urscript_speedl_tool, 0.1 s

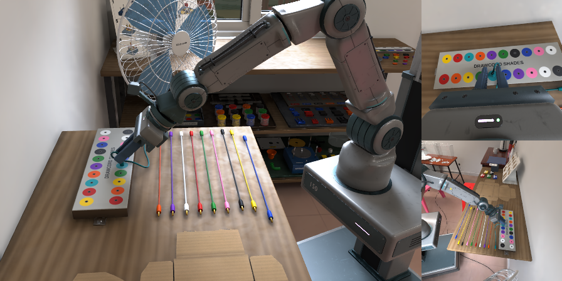R -197 490 774, -71 71 -7, -10 0 99, 19. Camera 545, 1 50 87, 100 -2 0

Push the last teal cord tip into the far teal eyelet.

speedl(in_tool([0.005, 0.004, -0.009, 0.00, 0.00, 0.00]), a=5)
rq_move(211)
